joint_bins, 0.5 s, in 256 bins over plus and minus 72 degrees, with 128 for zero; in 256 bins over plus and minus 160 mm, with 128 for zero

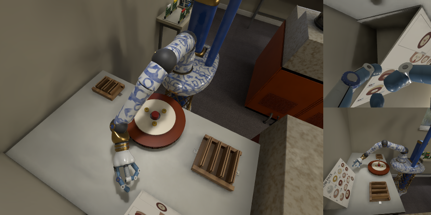R joints -5 68 -19 74 119 56 156, 787 96 118, 69 61 -39, -53 79 30, 9, tips 0 0 147, 16 10 108, -16 9 108. Torso joints 580. Base. Camera 819 199 810, -53 -20 -82, -46 88 8

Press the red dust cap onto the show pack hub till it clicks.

128 141 130 104 125 119 139 17 128 128 128 128 128 128 128 128 128 128 128 128 128
